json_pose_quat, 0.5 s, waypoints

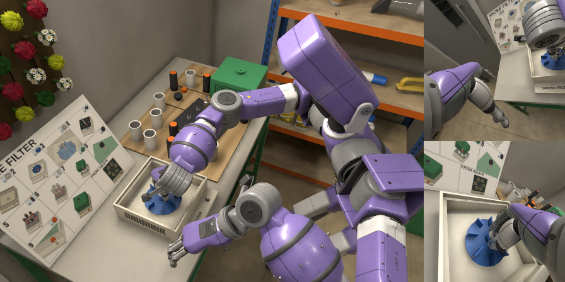R 598 -10 55, 0 -1 -100, 32 -95 1, 19, tips 13 28 124, 23 61 126, 7 62 125, -10 42 56. L 503 254 202, 0 0 -100, -100 0 0, 96, tips 15 12 123, 21 -106 124, 4 -106 125, -13 -107 122. Base. Camera 536 566 882, -11 -69 -72, -99 11 4
{"right": {"position": [0.598, -0.010, 0.055], "rotation": [0.004, 0.987, 0.160, -0.001], "gripper": 0.019, "thumb": [0.013, 0.028, 0.124], "index": [0.023, 0.061, 0.126], "middle": [0.007, 0.062, 0.125], "ring": [-0.010, 0.042, 0.056]}, "left": {"position": [0.503, 0.254, 0.202], "rotation": [0.000, -0.707, 0.707, 0.000], "gripper": 0.096, "thumb": [0.015, 0.012, 0.123], "index": [0.021, -0.106, 0.124], "middle": [0.004, -0.106, 0.125], "ring": [-0.013, -0.107, 0.122]}, "base": [0.000, 0.000, 0.000]}

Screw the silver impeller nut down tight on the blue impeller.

{"right": {"position": [0.598, -0.010, 0.056], "rotation": [0.007, 1.000, 0.004, -0.001], "gripper": 0.004, "thumb": [0.018, 0.046, 0.119], "index": [0.022, 0.052, 0.123], "middle": [0.006, 0.056, 0.122], "ring": [-0.010, 0.044, 0.055]}, "left": {"position": [0.504, 0.253, 0.202], "rotation": [0.000, -0.707, 0.707, -0.001]}}
